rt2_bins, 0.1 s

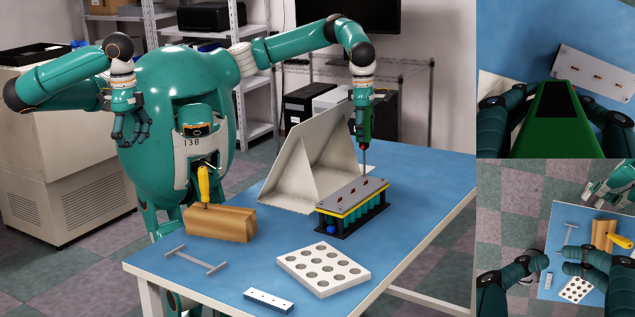R 401 -333 332, 0 0 -100, -51 86 0, 14, tips 0 -16 129, 12 15 131, -12 15 131. L 497 332 213, 0 0 -100, 54 -84 0, 36, tips 0 27 145, 12 -27 146, -12 -26 146. Base. Camera 1697 -846 793, -79 49 -35, 55 83 -8

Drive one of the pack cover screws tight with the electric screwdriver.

0 128 128 128 128 128 128 227 128 128 128 128 128 128 128 128 128 128 128 130 128 128 134 213 128 128 128 128 128 128 128 128 128 128 128 128
